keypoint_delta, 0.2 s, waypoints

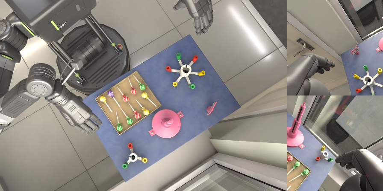R -200 827 80, 0 100 1, 67 1 -75, 96, tips 15 -12 123, 21 106 124, 4 106 125, -13 107 122, -28 104 102. L 140 747 376, 0 100 1, -67 -1 74, 96, tips 15 12 123, 21 -106 124, 4 -106 125, -13 -107 122, -28 -104 102. Camera 1899, -1 99 16, 100 1 0

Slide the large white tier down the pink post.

R500520500500500501500500501 L500520501500500501500500501
